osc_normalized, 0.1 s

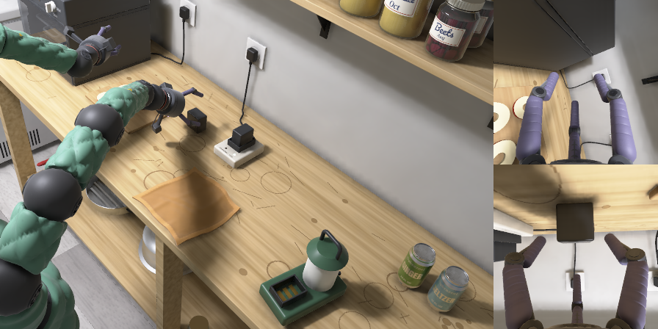R 779 149 83, 82 -2 -57, -26 87 -41, 95. L 671 453 225, 77 60 -21, 16 13 98, 63. Camera -87 -807 1042, 58 47 -67, 70 -70 12

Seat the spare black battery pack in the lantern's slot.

[0.040, -0.001, -0.032, 0.000, 0.000, 0.000, -0.87, 0.000, 0.000, 0.000, 0.000, 0.000, 0.000, -0.24]
